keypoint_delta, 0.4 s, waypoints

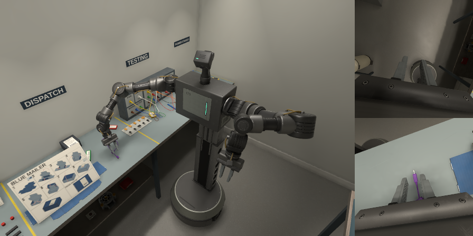R -483 1149 1078, 34 88 -32, -69 0 -73, 30. L 225 818 593, -17 96 -23, -79 0 61, 30. Base. Camera 1231, 0 61 79, 100 0 0

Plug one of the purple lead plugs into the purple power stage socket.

R505566497501499499501499499 L500500500 B500500500
